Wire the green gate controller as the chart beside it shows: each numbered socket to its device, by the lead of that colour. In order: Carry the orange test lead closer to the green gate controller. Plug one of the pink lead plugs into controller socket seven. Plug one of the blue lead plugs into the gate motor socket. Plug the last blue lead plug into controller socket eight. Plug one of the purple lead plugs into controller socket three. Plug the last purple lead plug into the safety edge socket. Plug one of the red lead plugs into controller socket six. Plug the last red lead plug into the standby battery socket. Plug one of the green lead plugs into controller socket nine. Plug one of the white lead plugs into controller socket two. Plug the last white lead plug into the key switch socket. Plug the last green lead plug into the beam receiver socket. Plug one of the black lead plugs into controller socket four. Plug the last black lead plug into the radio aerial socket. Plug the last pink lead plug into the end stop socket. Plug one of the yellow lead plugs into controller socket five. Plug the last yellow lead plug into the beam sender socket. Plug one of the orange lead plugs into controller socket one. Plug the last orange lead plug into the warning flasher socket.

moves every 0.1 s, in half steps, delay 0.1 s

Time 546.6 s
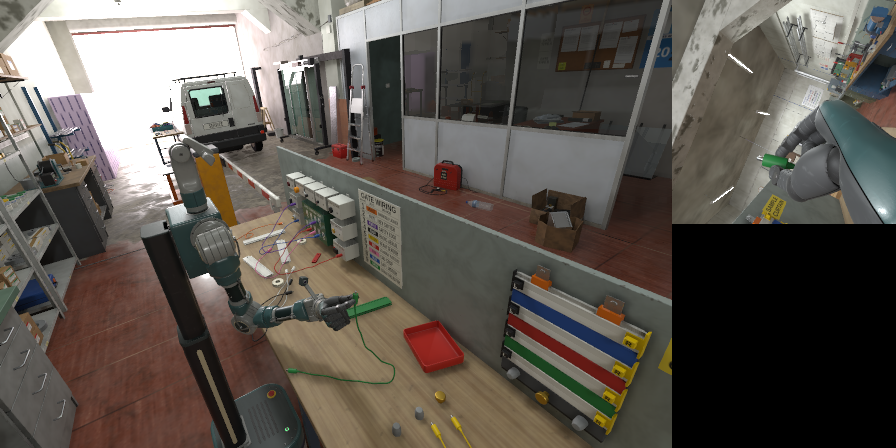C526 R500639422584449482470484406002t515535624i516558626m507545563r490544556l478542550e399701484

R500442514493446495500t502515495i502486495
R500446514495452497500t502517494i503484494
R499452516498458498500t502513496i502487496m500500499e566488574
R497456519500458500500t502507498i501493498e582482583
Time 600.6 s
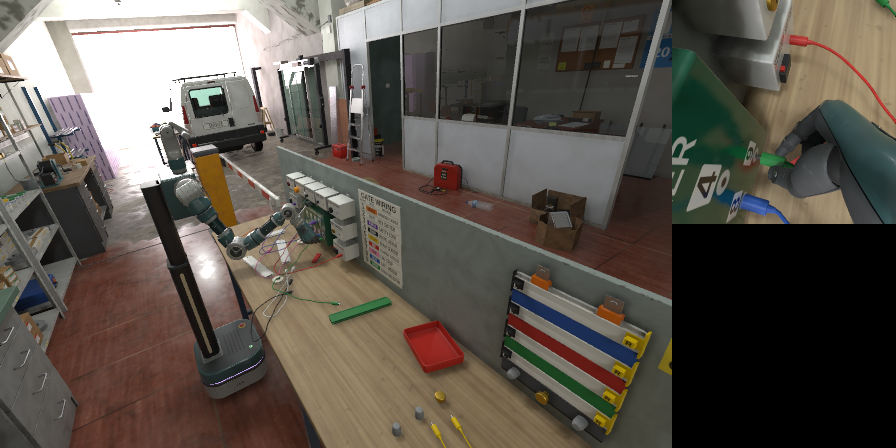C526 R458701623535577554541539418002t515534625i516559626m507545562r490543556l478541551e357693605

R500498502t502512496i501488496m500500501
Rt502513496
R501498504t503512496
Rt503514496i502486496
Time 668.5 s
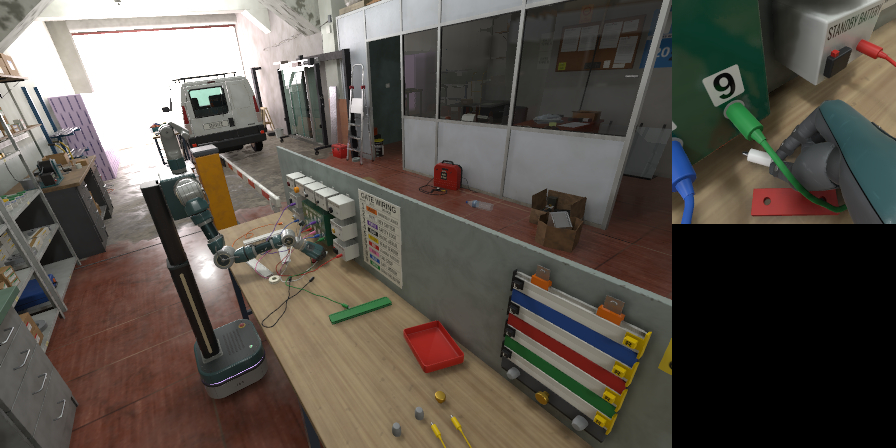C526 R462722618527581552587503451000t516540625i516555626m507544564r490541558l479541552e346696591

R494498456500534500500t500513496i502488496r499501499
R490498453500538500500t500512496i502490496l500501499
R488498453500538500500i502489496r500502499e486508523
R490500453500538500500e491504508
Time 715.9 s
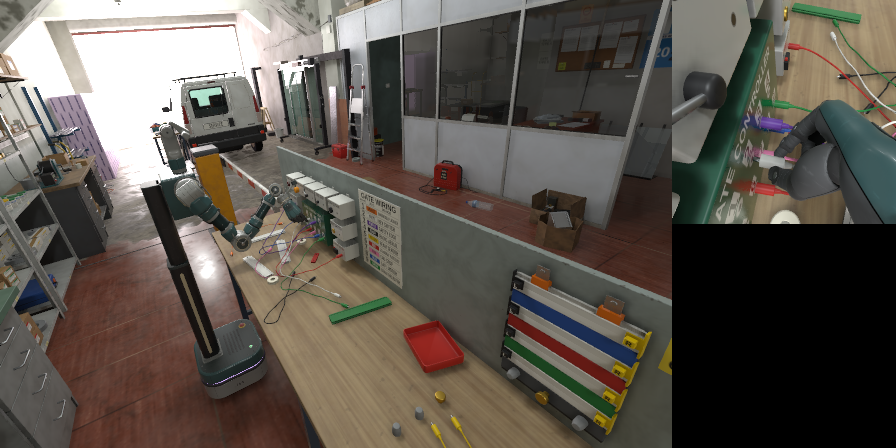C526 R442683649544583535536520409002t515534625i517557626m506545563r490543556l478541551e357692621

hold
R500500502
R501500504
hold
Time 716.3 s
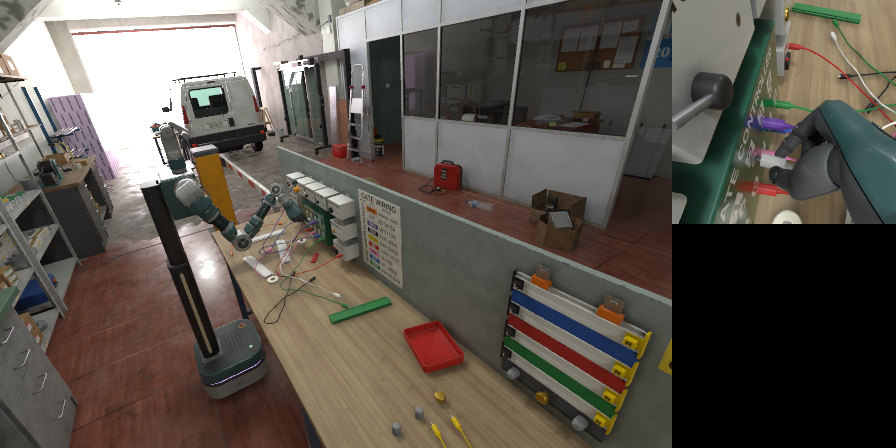C526 R443683650544583535536520409002t514534624i516557626m506545563r490543556l478541551e357691622

R503498504
hold
hold
hold
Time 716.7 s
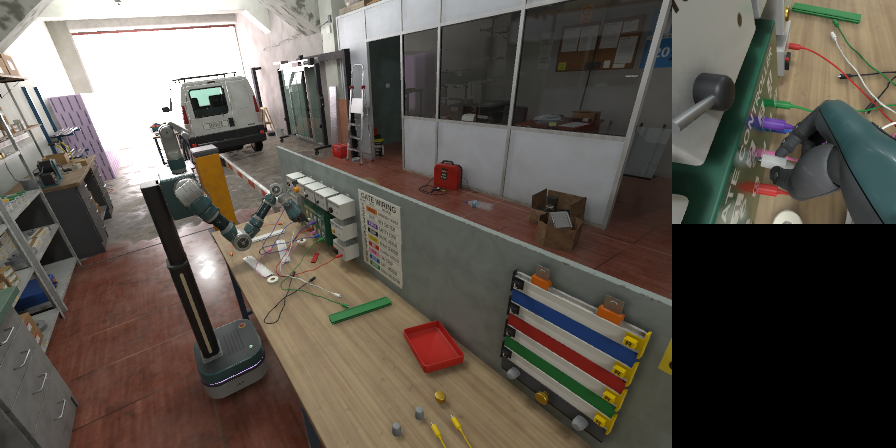C526 R443683650544583535535520409001t513534624i516558626m506545563r490543556l478541551e357691622

R501500504506502499500
R500500502512502500500i504478491
R500502502516502499500
R500502502516504499500
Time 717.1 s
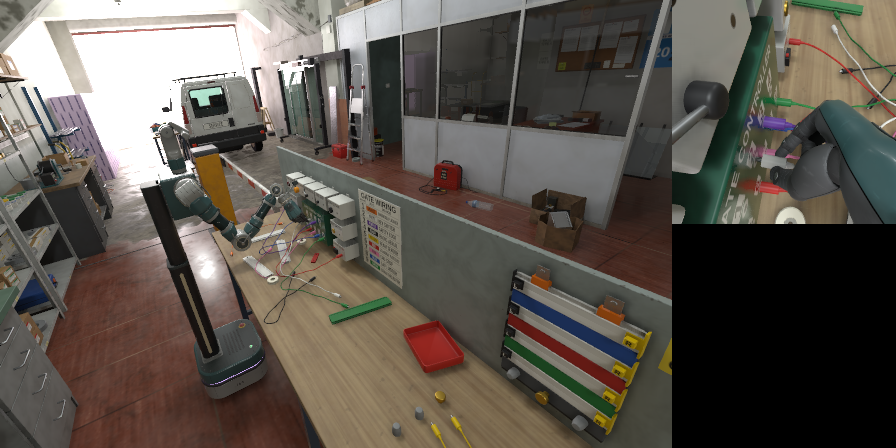C526 R443683650544581539534525409001t513534624i516558626m506545563r490543556l478541551e357691623

hold
hold
R501498504502500498500
Re505500493
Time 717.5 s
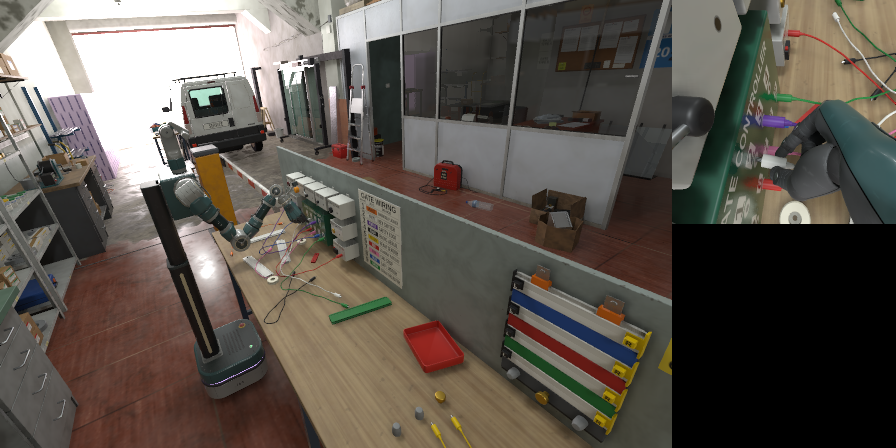C526 R443684650545579543533530410001t513535624i516558626m506545563r490543556l478541551e355692624

R500498502
R498498500
R494496499
R489496498
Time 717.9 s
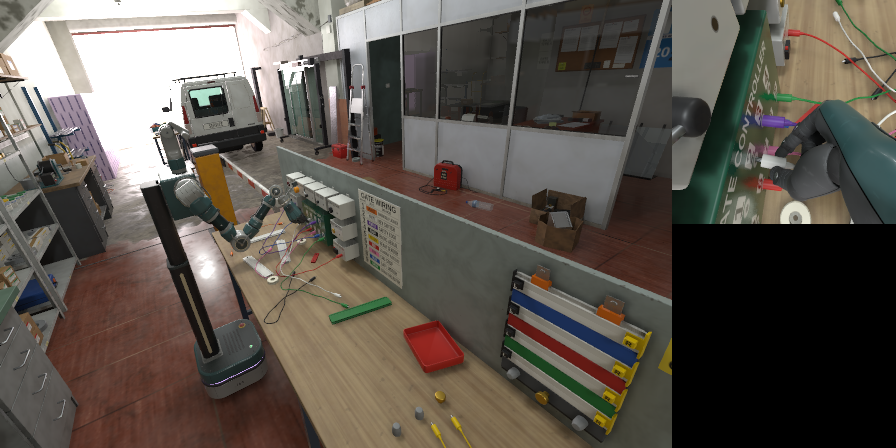C526 R443684650545578543533530411001t513534624i516558626m506545563r490543556l478541551e355692622

R489498496
Rt504522492i504477490
hold
hold
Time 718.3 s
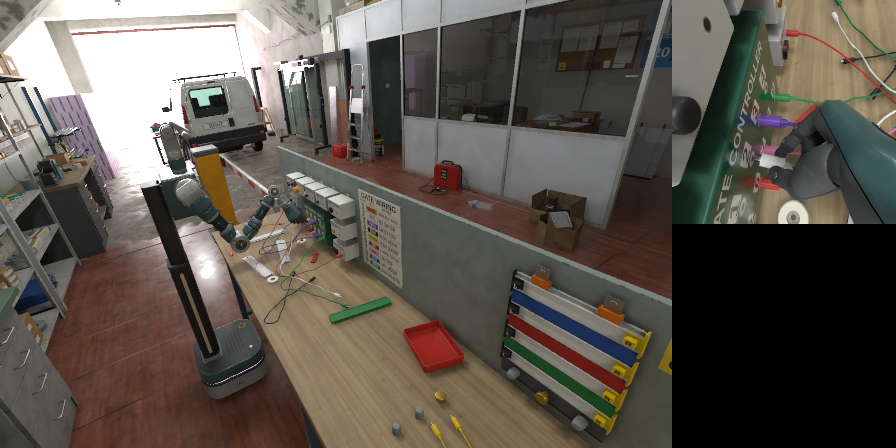C526 R442683649546578543533530411002t514534624i517558626m506545563r490543556l478541551e355693622

hold
hold
R496498499
hold
hold
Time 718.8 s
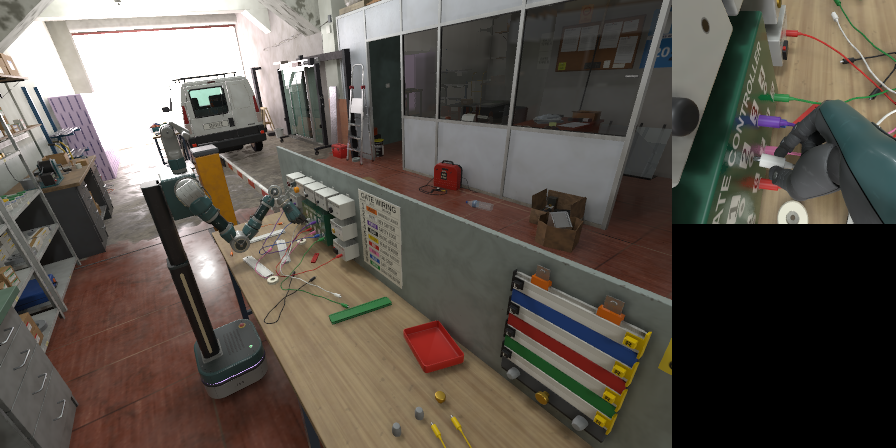C526 R442683649546578543533530411002t514534624i517558626m506545563r490543556l478541551e354693622

R496498501
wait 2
R499498504
R499498506
R501498508
R503498506
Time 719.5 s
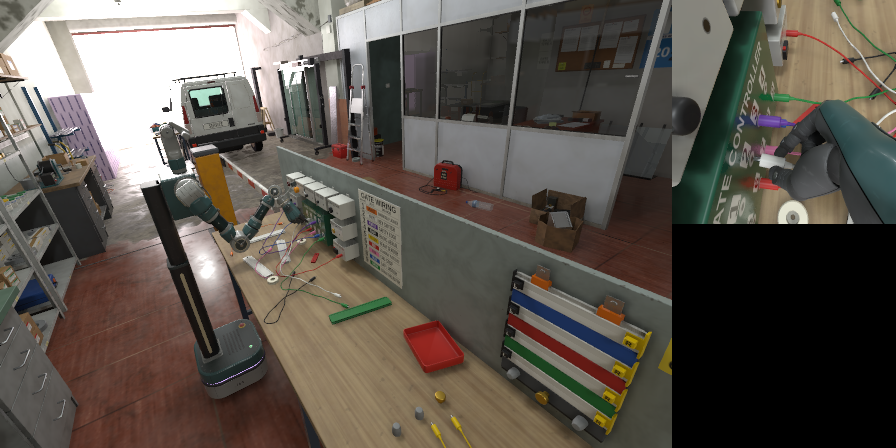C526 R442683650546578543533530411002t514534624i517558626m506545563r490543556l478541551e355693622

R503498506t503521492
R503498506
R505498505
R505498507
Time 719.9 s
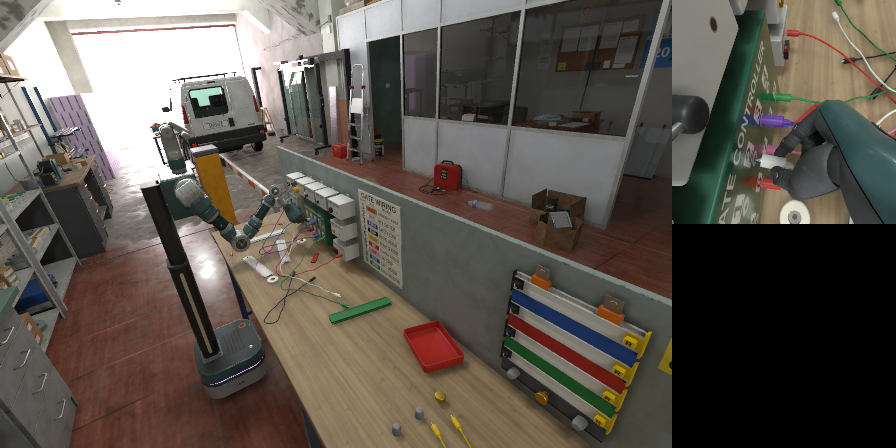C526 R442683650545578543533530410001t513535624i517558626m506545563r490543556l478541551e355692623

hold
hold
Rt507520493i503478491
R501498506
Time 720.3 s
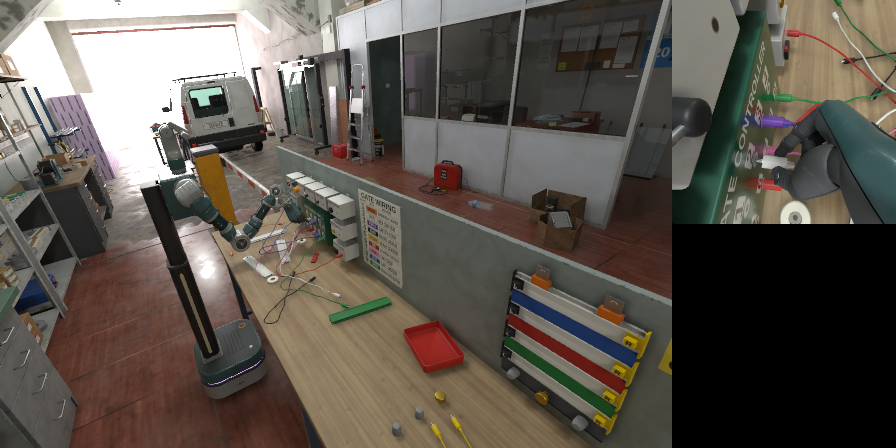C526 R443684650545578543533530410001t512535624i517558626m506545563r490543556l478541551e356692623

R499498504
R494498501
R492498499
R492498499
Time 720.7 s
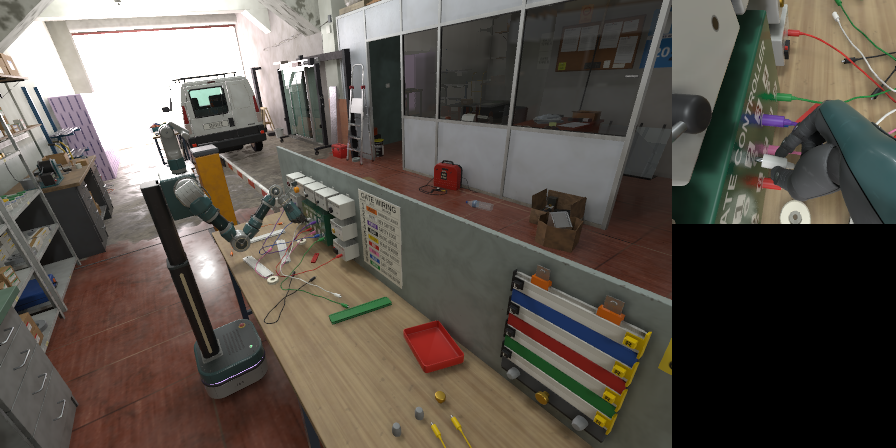C526 R442684650545578543533530410001t513535624i516558626m506545563r490543556l478541551e355692623

hold
hold
hold
R496500499
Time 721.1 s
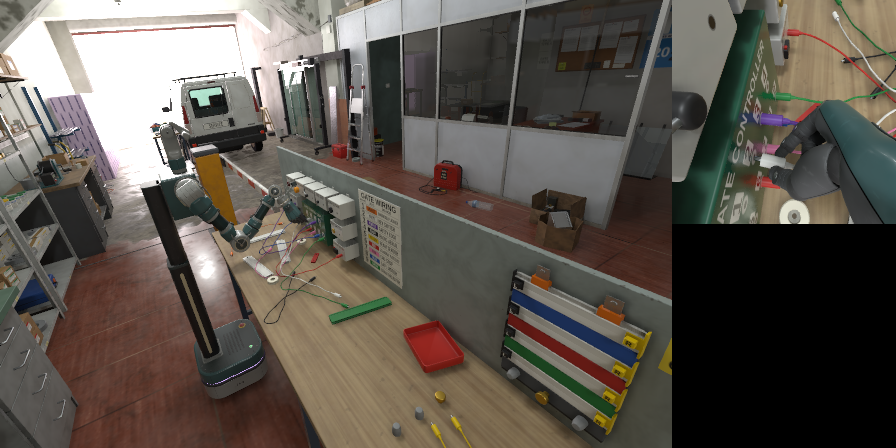C526 R442683650546578543533530411001t514534624i516558626m506545563r490543556l478541551e355693623

R498502498
R500502500
R502500502
R503498504
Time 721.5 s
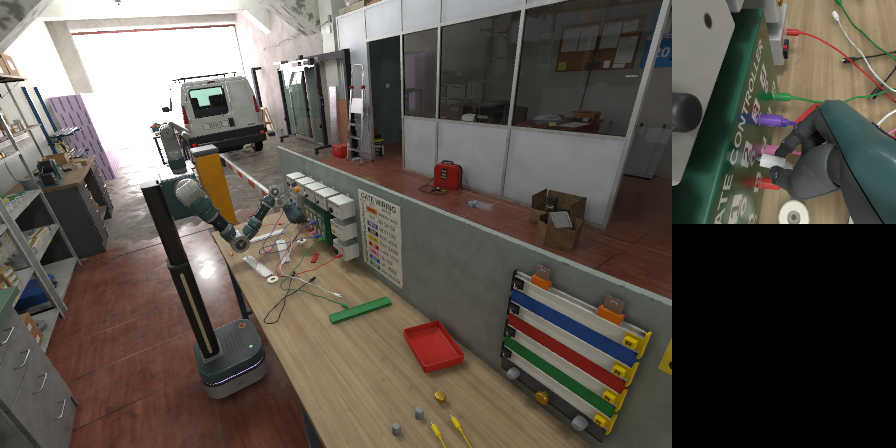C526 R442684650545578543533530411002t514534624i516558626m506545563r490543556l478541551e354693622

R503498504
R503498506
R503498506
hold
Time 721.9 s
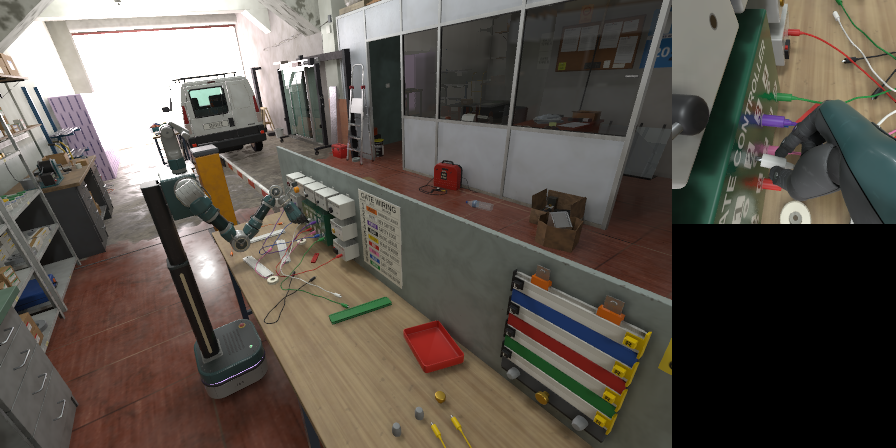C526 R443684650545578543533530411001t513535624i516558626m506545563r490543556l478541551e355692623

hold
R503496506495498497500t505521492i504476489
R504496509491498494500
R504496509488500492500
R504496511488500492500
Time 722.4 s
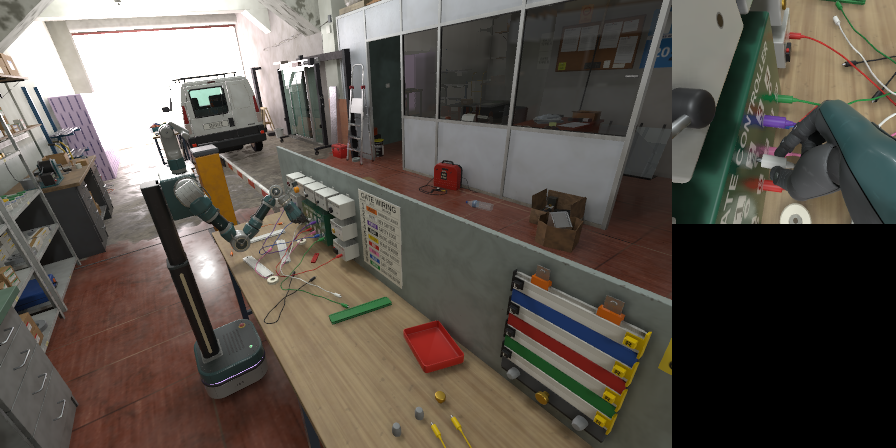C526 R443684650546579541534527410001t513535624i517558626m506545563r490543556l478541551e355692622

hold
hold
hold
R501496506t506519494i502478491
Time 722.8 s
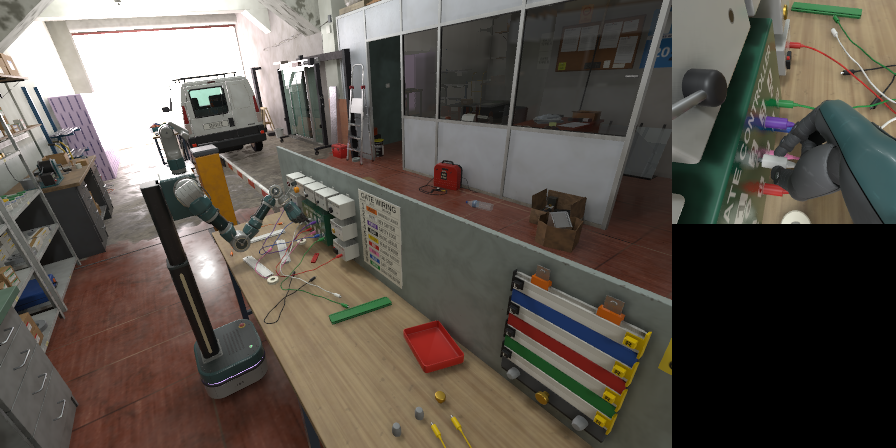C526 R444684651549579536534521408001t512535624i518558626m506545563r490543556l478541551e355692622

R499496506t503508498i501490497
Rt500499500i499500500
R499498506500498498500t500498500i498501500
R492500499496490501500t500498500i499501500
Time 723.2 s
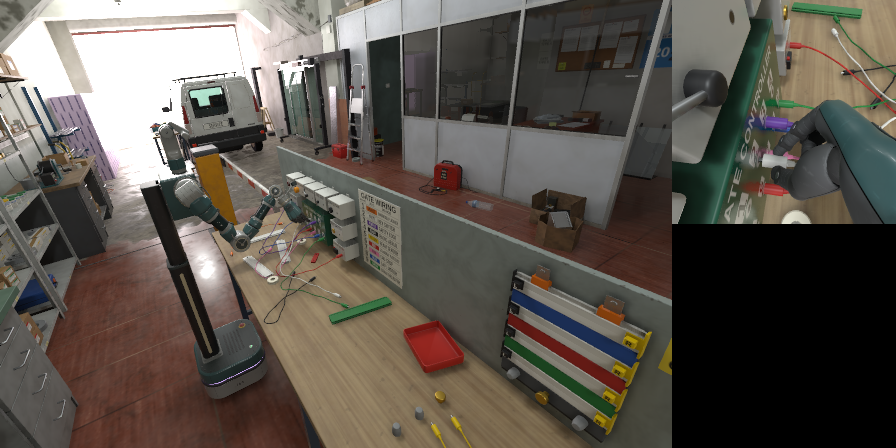C526 R444684651549579536534521408002t512535624i518559627m506545563r490543556l478541551e355692622

R482504493490480502500t501498500i500501499
R478504490489476504500t500496500i499502499
R480506491491478504500t501494500i498506499m500499505r500498504l500500503e496506464
R485516497494486501500t502496500i498505499m500498507r500499503l500499503
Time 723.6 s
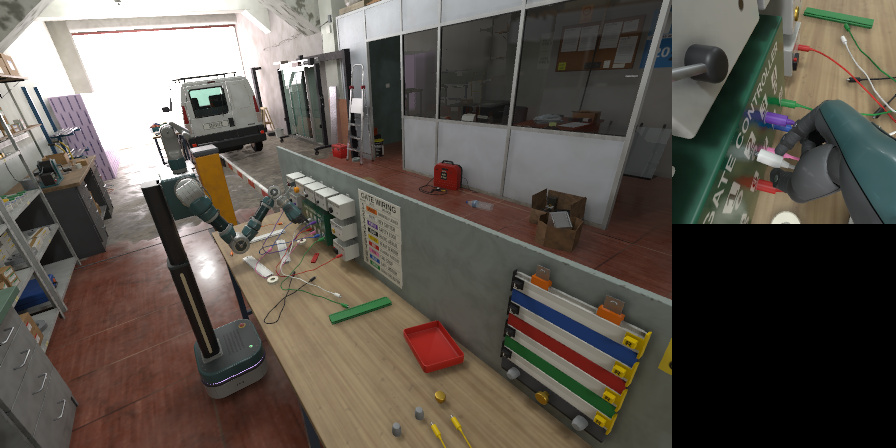C526 R441685650544582537544516412006t512532624i517562626m506545563r490543556l478541551e354694618

R492524501496494501500i498502499m500499508r500498507l501498506
R496518503i499500500m500500506r500499504l500499503
R496506503500500500500t501500500m500501504r500500504l500500503
Ri500499500m500500502r500500502l500500502
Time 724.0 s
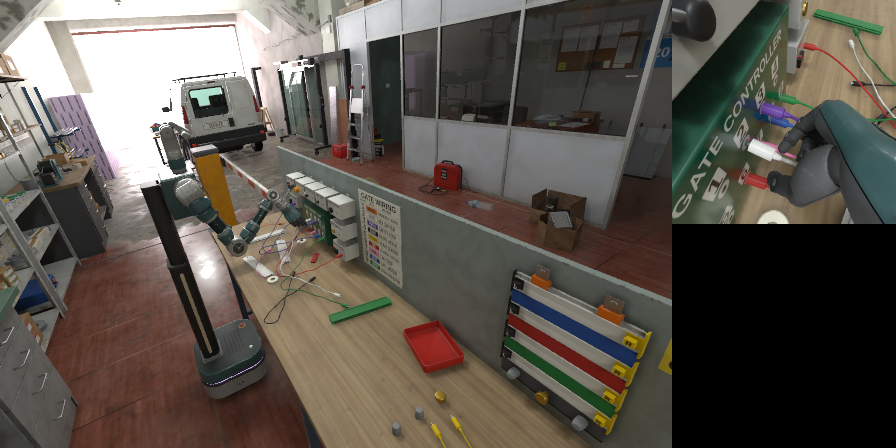C526 R440688650540584537550514414011t514528624i515566625m507543571r490541562l478540556e353695614

Rm500500502r500500502
Rt500502500i500497500r500499503l501499502
Rt500504500i500495500r500499502
hold
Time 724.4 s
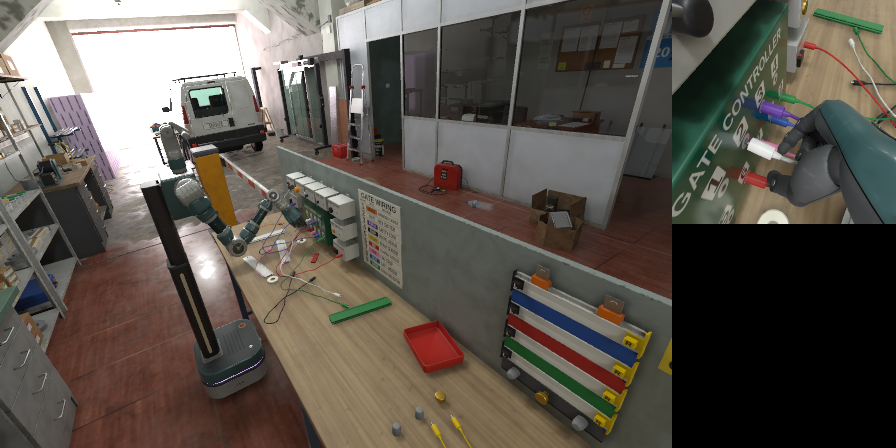C526 R440688650540583537550514414009t515529624i515565626m507543574r490540566l479539559e352695614

Rt500504500i500494500
Rt500503500i500495500
Rt500503500i501495500
Rt500503500i501494500
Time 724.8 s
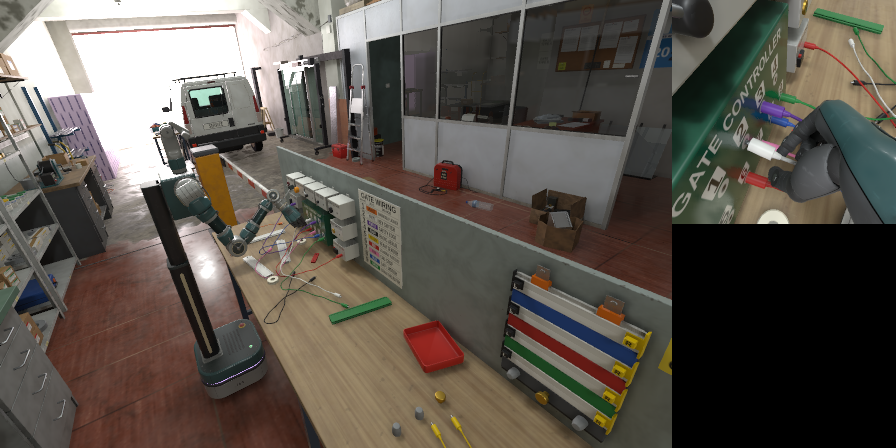C526 R440688650540583537550514414002t515534624i516558626m507543574r490540566l479539559e352695614

Rt500503500i501494500
Rt500504500
Rt500504500i500497499
Rt500504500
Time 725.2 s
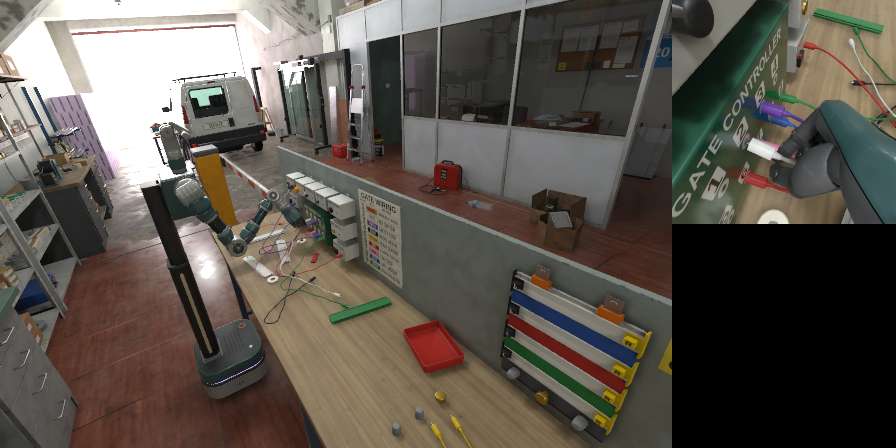C526 R440688650540583537550514414000t515538624i517552626m507543574r490540566l479539559e352695614

R497496496t500504500
R495492493t500504500
R497492494t501504499i501495499m500500499
R500492500t501510496i502488496m500500497r500500498l500501498
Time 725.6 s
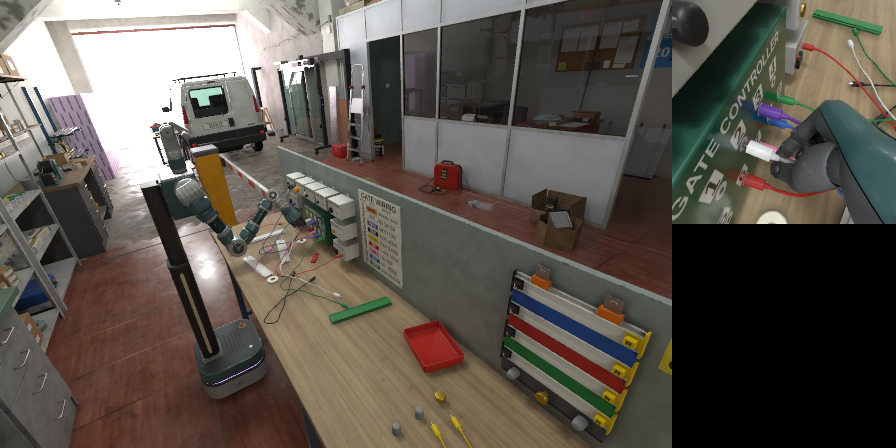C526 R439688649541583538550514414000t515540625i516553626m507543574r490540566l479539559e352695614

R503494504t502516494i504482493r500500497l501500497
R505498507t502515494i503483493m500500497r500500497l501500497
R508500509t502516494i503482493m500500497r500500497l501500498
R510500510500500500500m500500497r500500497l500500498
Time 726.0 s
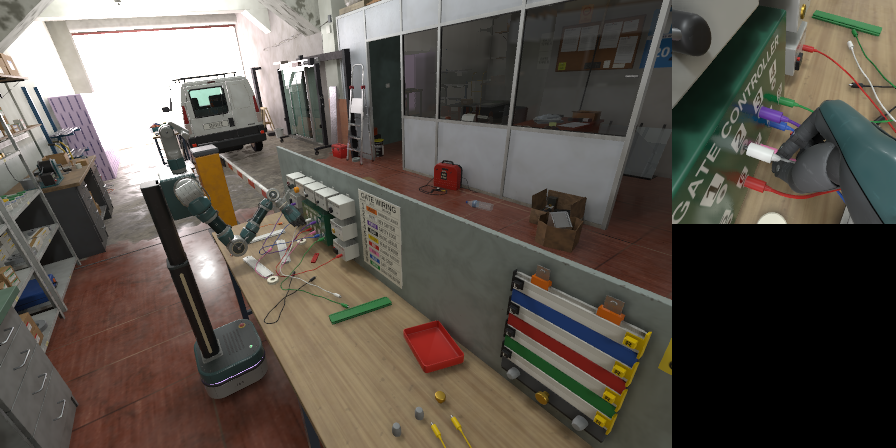C526 R440687649540584537550514414000t514542624i517550625m507543571r490540563l479539556e353694614

R512500510m500500497r500500497l500500498
R512500512t504517494i502482492m500500497r500500497l500500498
R512498512
R511496514m500500497r500501497l500501498
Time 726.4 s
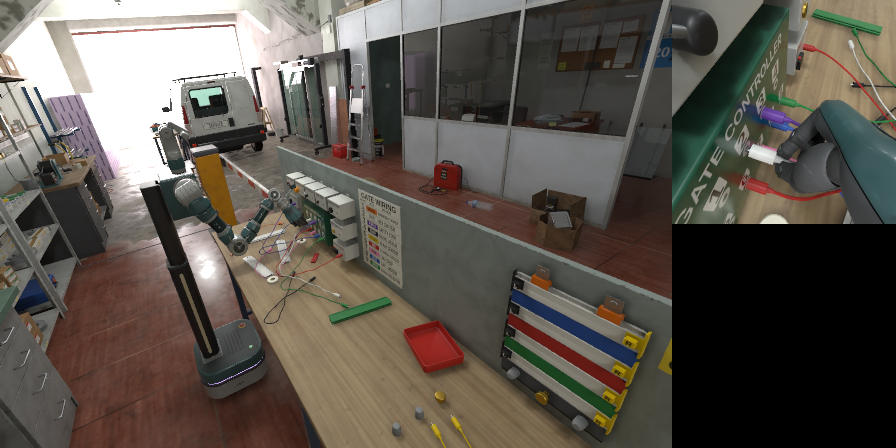C526 R441688649540584537549514414000t510543623i518550625m507543567r490540560l479539554e354694615

Rm500500497
R508496513l500501498
Rm500501498r499501499l500501499
Rl500501499
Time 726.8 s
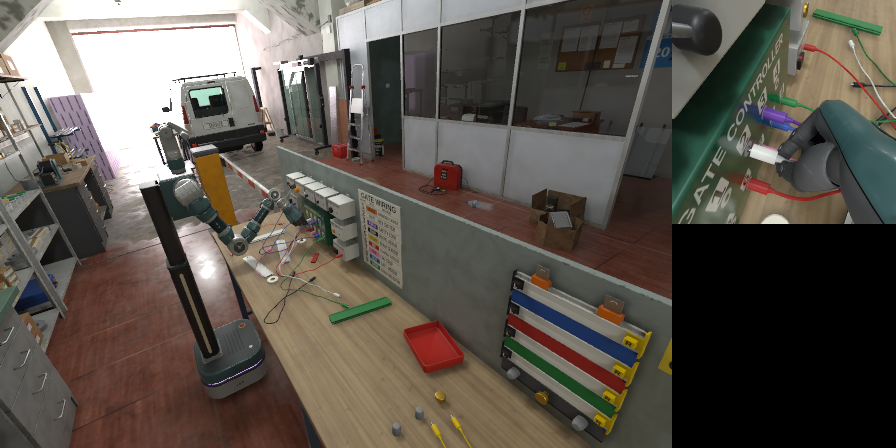C526 R441688649540584537549515414000t509544623i518550625m507543564r491541557l479541552e354694616

R510494512
R514492520m500501500r500502499
R519488525502496498500
R519486525
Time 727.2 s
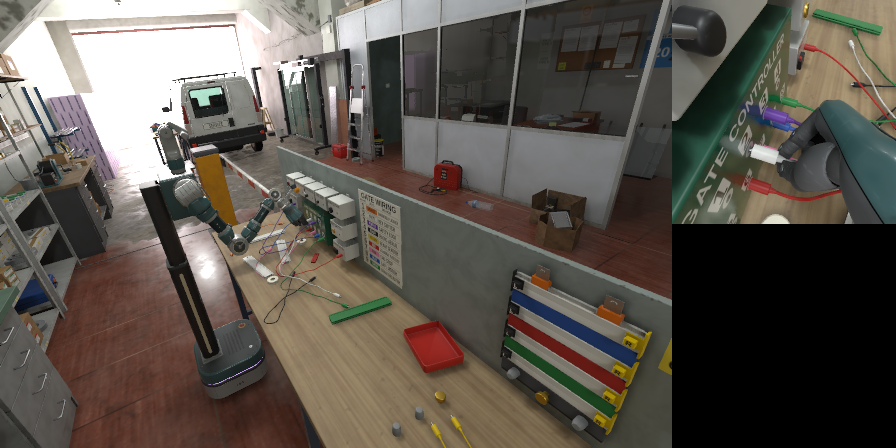C526 R442688650540584537549515414000t509545623i517551625m507545563r490542556l478541551e355693616

hold
R515494518
hold
hold
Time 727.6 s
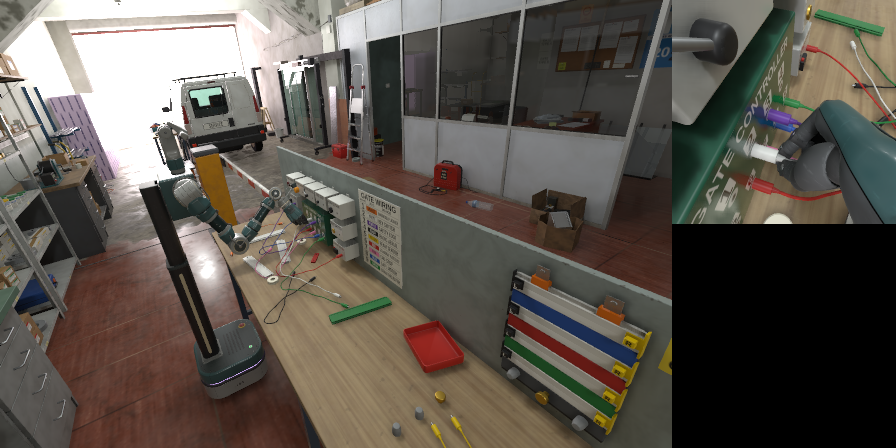C526 R442687650539584537549515414000t509546622i517551625m507545563r490543556l478541551e356693617

hold
R506494513t507509496i502485493m500500501r500500501l500500501
R499494508t506497500i500498498m500499505r500500503l501499503
R501492508t504484502i496512500m500500506r500498507l501498507
R504484511t502480502i492518500m500498508r500498508l500499504
R501476508t503483502i495518500m500499507l500499502
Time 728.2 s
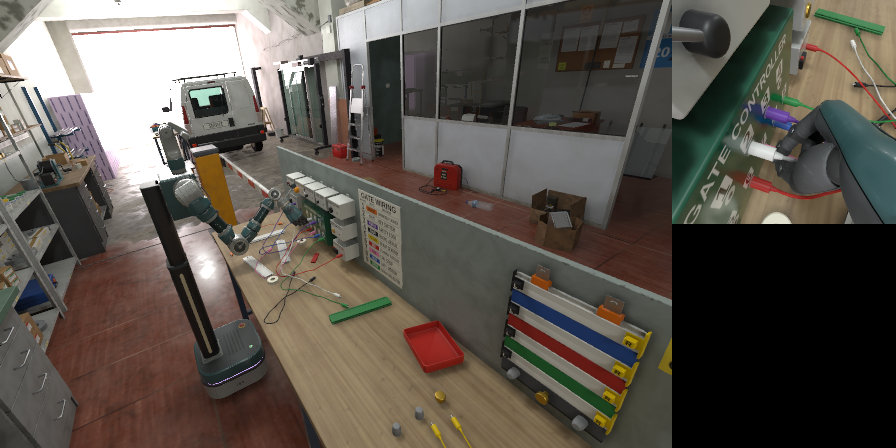C526 R442687650540584538550515415000t512542622i519553625m507544567r490542560l479540554e355693617

R496468501t501492501i497512499m500500502r500499503l500500502
R484456491i499504500m500500502e520492498
R473452485i500498500e517494493
R462452480l500500501
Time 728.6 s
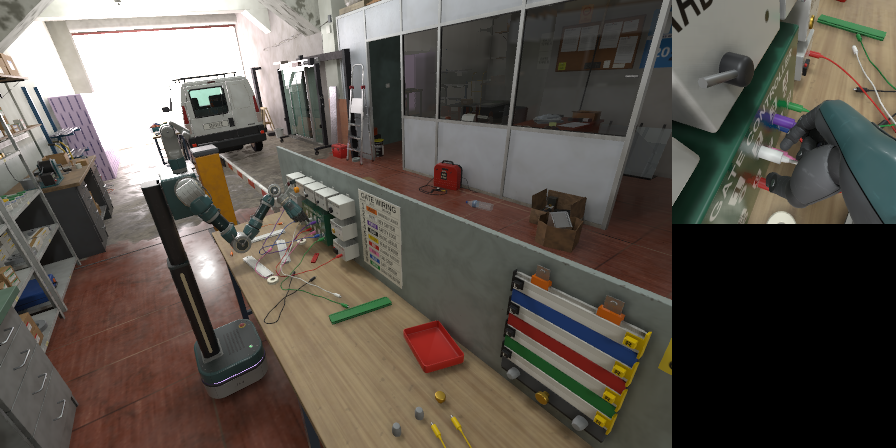C526 R442681651540583538550515415016t515526625i514571625m507544573r490540566l478539558e358692618

R458458479
R464468482
R473478487l501500501e495500507
R484488493e494500511
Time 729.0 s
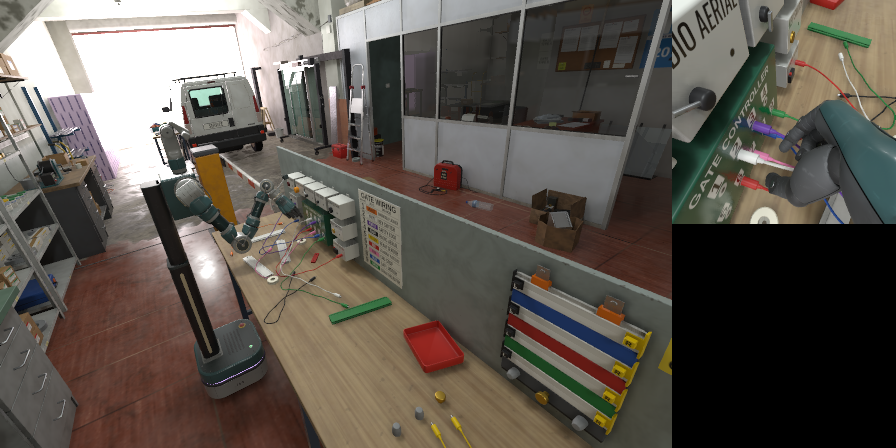C526 R434672646540583538550515415014t515526625i515568625m507543574r490540566l478539559e359692616

hold
R496498501
hold
B500499500
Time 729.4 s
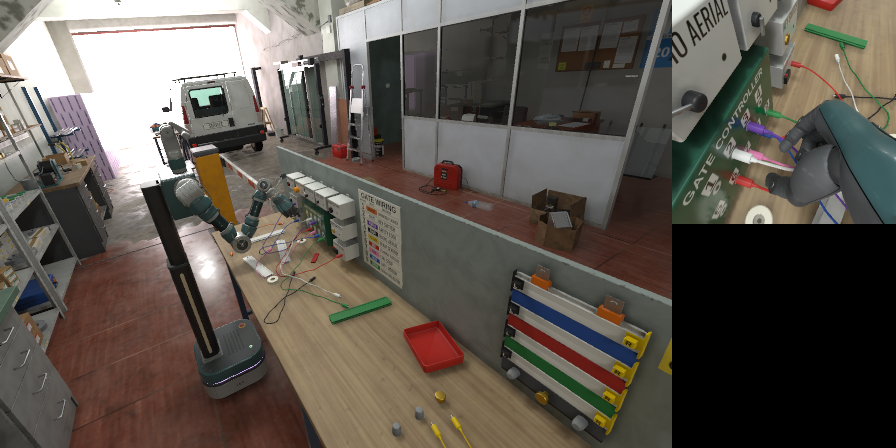C526 R432671645540583538550515415014t515526625i515568625m507543574r490540566l479539560e358692617

B500493501
B500482501
B500469502
B499460502
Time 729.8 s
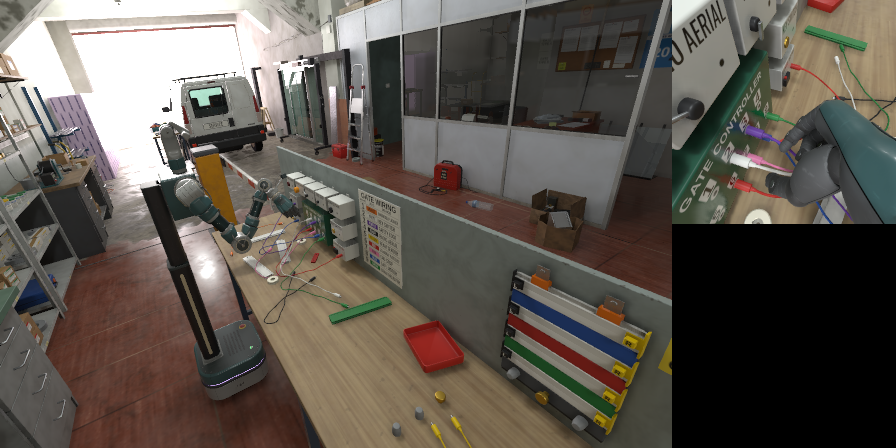C526 R434671643540583538551514415014t515526625i515568625m507543574r490540566l479539560e359692615

B499457503
B499459502
B500466502
B500478501
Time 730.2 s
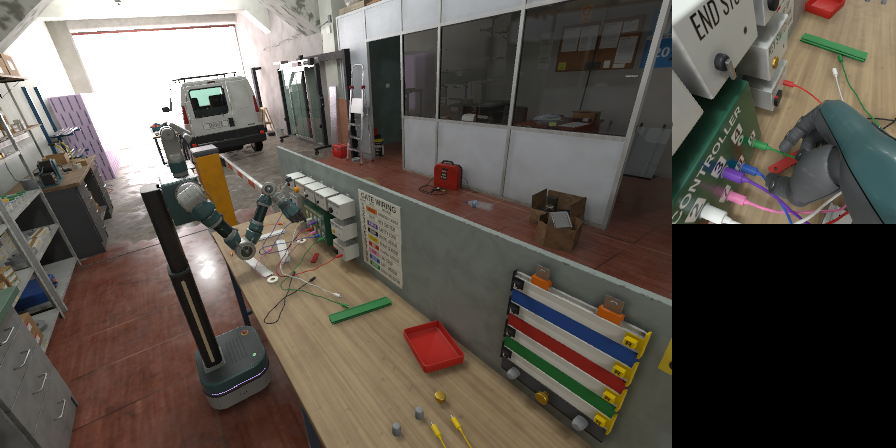C526 R443671627540583539551515415014t515526625i515568625m507543574r490540566l479539560e367692600

B500491501
hold
hold
hold
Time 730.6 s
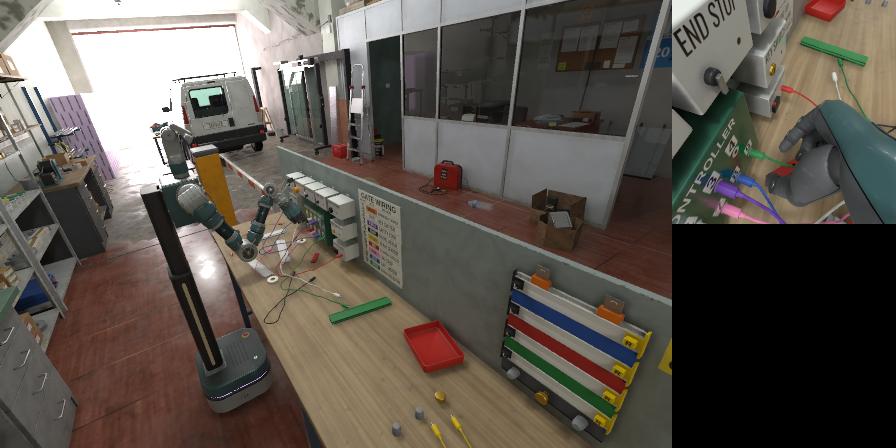C526 R445671625540583539551515416014t515526625i515568625m507543574r490540566l479539560e370692596

hold
hold
hold
hold
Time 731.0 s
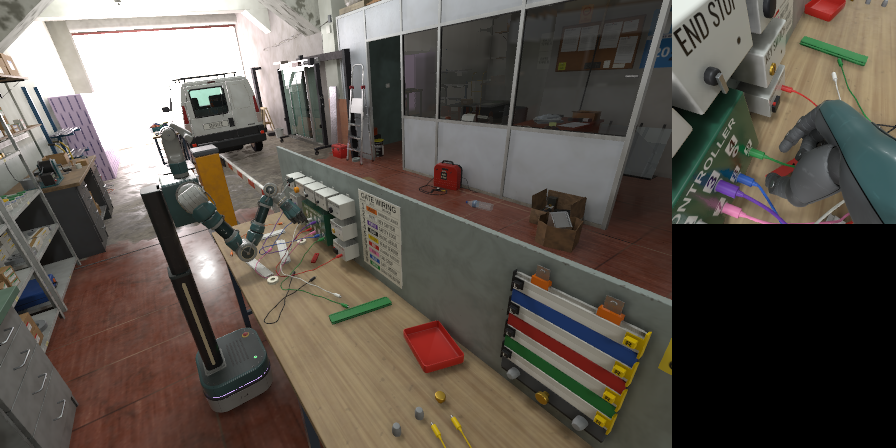C526 R445671624540583539551515415014t515526625i515568625m507543574r490540566l479539560e370692596

hold
R500498478498502490500t500499500i500501501
R505500450496506478500
R508504419495514472500
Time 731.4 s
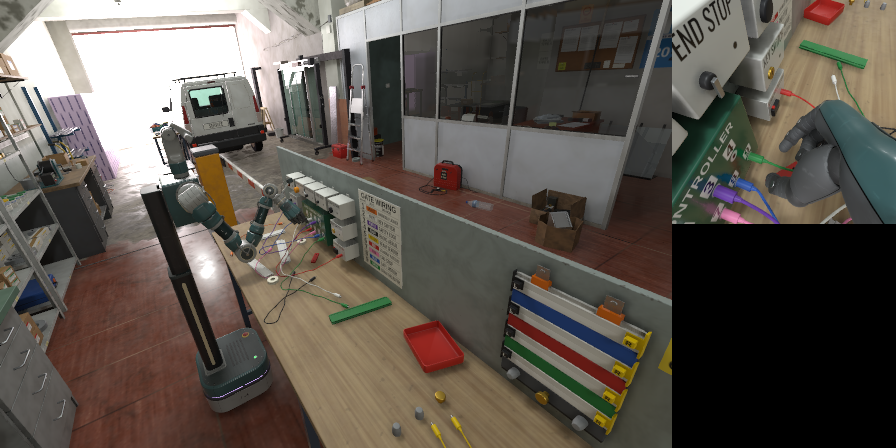C526 R445671621544582537551512415015t515526625i515569626m507543574r490540566l479539560e369692594

R511508401493524473500e459520428
R514516394495536481500e470512444
R516524398495544493500e484506468
R516528406498548500500i500499499e496500489
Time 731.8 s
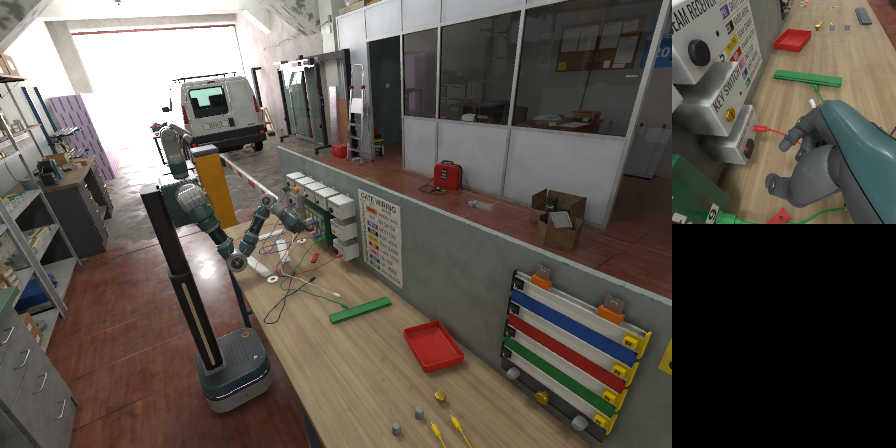C526 R449673600562575524534501406016t515525625i515569626m507543574r490540566l479539560e362696581

R514528408498550502500e505496495
R514528408498550502500e512496498
R514528408499550504500e520494498
R516530410499550504500e524490500
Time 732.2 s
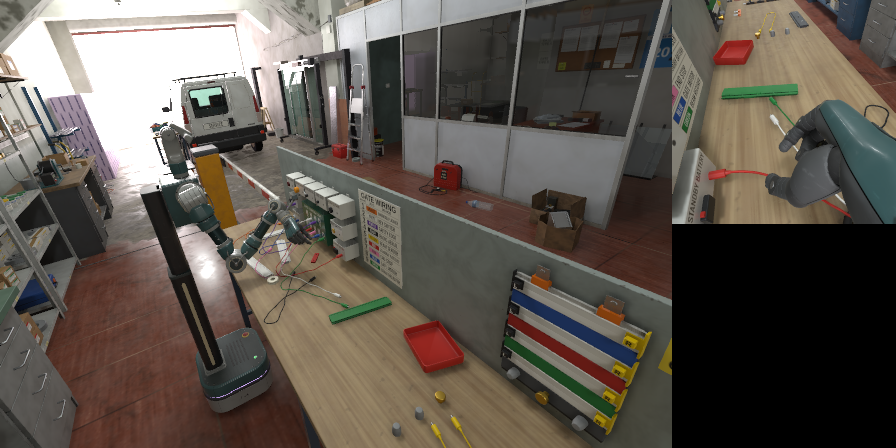C526 R453679580565576500500501400015t515525625i515568625m507543574r490540566l479539560e362696579

R523534411499548504500e526488512
R527548414501548504500e528488530
R532560419503546504500e536486528
R538572428503542504500e541480515
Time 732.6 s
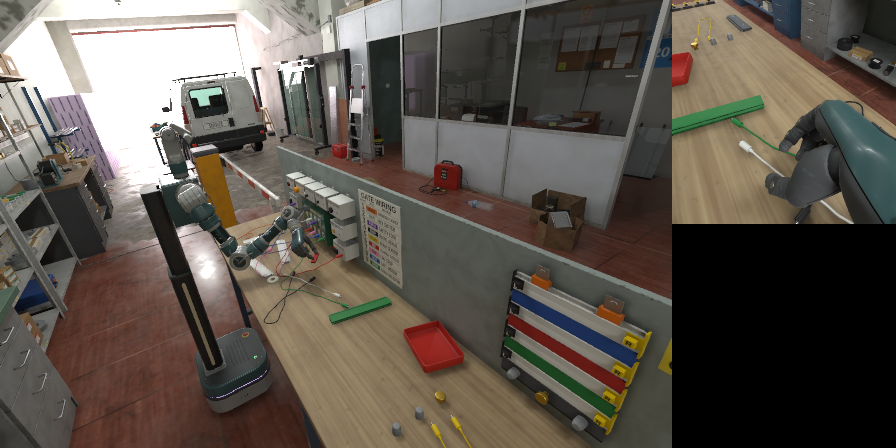C526 R459689560559578479465501406015t515525625i515568625m507543574r490540566l479539560e367694582

R541576434505538503500e547474504
R537574445504532501500
R531562456504526501500
R521544470502520502500
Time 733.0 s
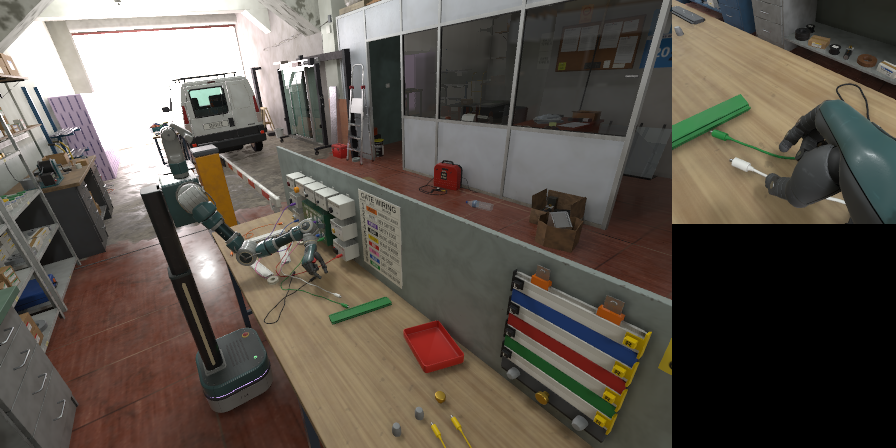C526 R467705546550580467442502419015t515525625i515568625m507543574r490540566l479539560e376689584

R513528481502514500500
R505512493
hold
R498498500
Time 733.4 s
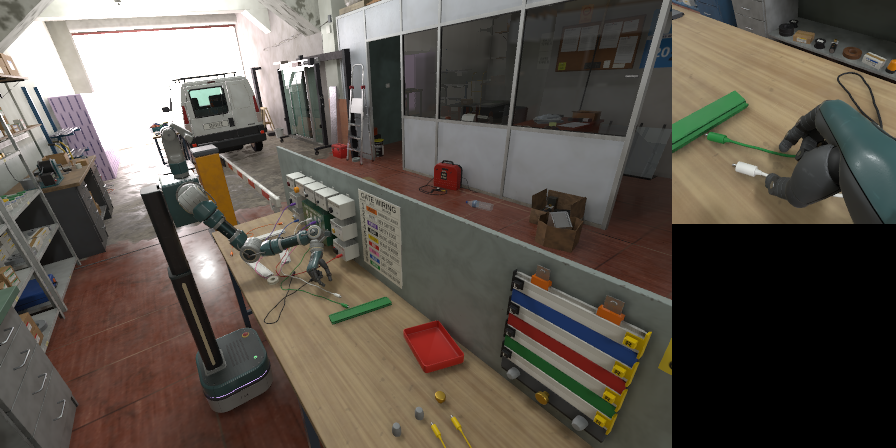C526 R470710542547581464435503424015t515525625i515568625m507543574r490540566l479539560e382686584

hold
Rt500503499i500498500
R505506495t500504499
R514514489500498500500t501510498i501492499m500500498r500500498l500500498
R522522484t501500500i500499500m499500500r500500501l500499500
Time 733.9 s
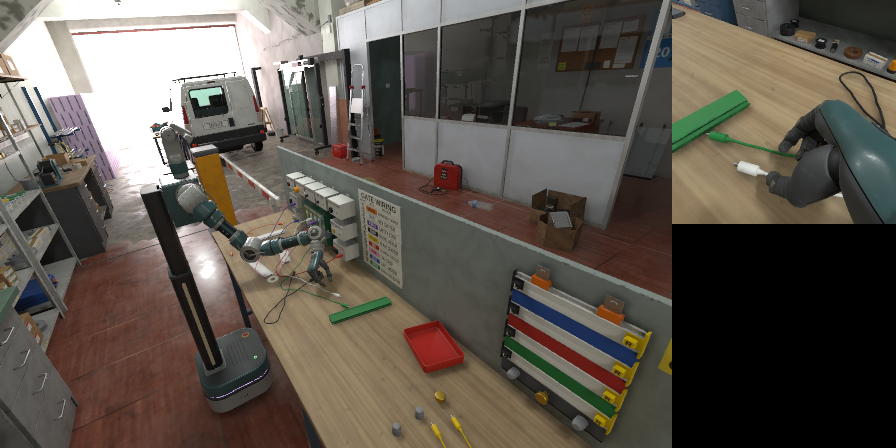C526 R471711541547581464436503423012t515528624i515567625m507543574r490540566l479539560e382685584

R527526481500498500500t501506499i501493499m500500499r500500499l500500499
R527532481500498500500t499496501i499502501m500500501r500500501l500500501
R522534484500498498500t499497501
R512532490
